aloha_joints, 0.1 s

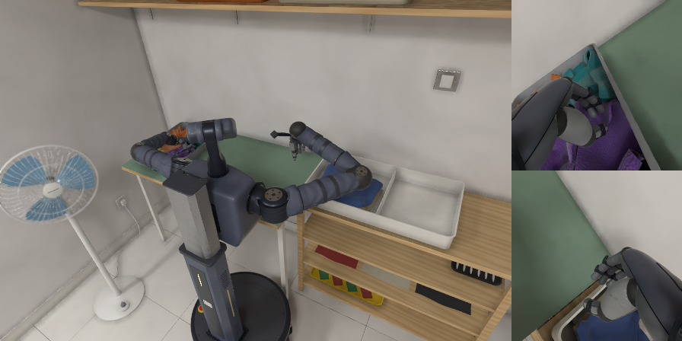R joints 94 44 -72 120 76 -81 48, 480 -89 1003, 0 0 -100, 87 49 0, 32, tips 15 24 124, 21 70 125, 4 70 125, -12 71 121, -28 72 109. L joints 60 85 -81 63 139 -32 -48, 516 657 793, 21 -10 -97, -98 -4 -20, 14, tips 15 -33 124, 24 -62 125, 7 -62 125, -10 -40 65, -21 -39 59. Torso joints 582. Base. Camera -640 -687 1880, 64 48 -60, 54 -84 -9
[1.045, 1.486, -1.406, 1.100, 2.429, -0.560, -0.840, 0.15, 0.015, -0.033, 0.124, 0.024, -0.062, 0.125, 0.007, -0.062, 0.125, -0.010, -0.040, 0.065, -0.021, -0.039, 0.059, 1.642, 0.770, -1.255, 2.103, 1.324, -1.416, 0.833, 0.33, 0.015, 0.024, 0.124, 0.021, 0.070, 0.125, 0.004, 0.070, 0.125, -0.012, 0.071, 0.121, -0.028, 0.072, 0.109, 0.582, 0.000, 0.000, 0.000]

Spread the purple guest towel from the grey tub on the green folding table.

[1.045, 1.486, -1.406, 1.101, 2.430, -0.559, -0.840, 0.18, 0.015, -0.029, 0.124, 0.024, -0.065, 0.125, 0.007, -0.065, 0.125, -0.010, -0.040, 0.065, -0.021, -0.039, 0.060, 1.642, 0.770, -1.255, 2.103, 1.324, -1.416, 0.833, 0.33, 0.015, 0.023, 0.124, 0.021, 0.070, 0.125, 0.004, 0.071, 0.125, -0.013, 0.071, 0.122, -0.028, 0.073, 0.109, 0.582, 0.000, 0.000, 0.000]
